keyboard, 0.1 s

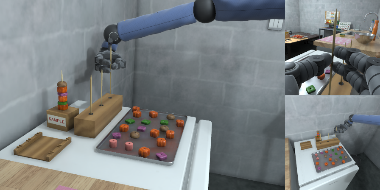R -108 233 1055, 16 0 -99, -99 0 -16, 0, tips 0 -12 176, 15 10 177, -15 10 178. Base. Camera 419, 2 31 95, 100 -6 0

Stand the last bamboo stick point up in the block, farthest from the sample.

> f1 s1
